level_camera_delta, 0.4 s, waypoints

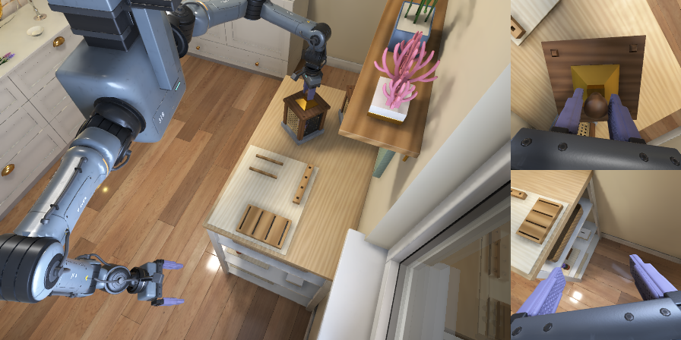R -253 982 215, 62 77 10, 15 1 -99, 94. L 226 997 1047, 0 100 0, -29 0 96, 37. Base. Camera 2045, -1 84 54, 100 2 0

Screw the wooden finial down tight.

R500500500 L500500500500500500484 B500500500
